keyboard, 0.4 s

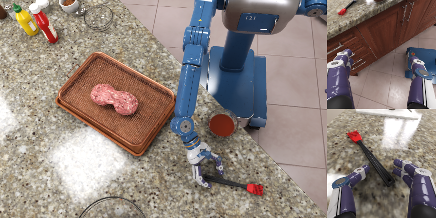R 130 1079 217, 49 55 -68, -75 -14 -65, 54, tips 0 -36 146, 12 35 147, -12 35 146. L 625 1041 486, -76 63 -18, -7 19 98, 126, tips 0 75 145, 12 -74 147, -12 -74 147. Camera 1098, -5 91 42, 100 5 0

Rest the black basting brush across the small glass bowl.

R> f3 x6 thumb 0 5 1 index 0 -5 0 middle 0 -5 0
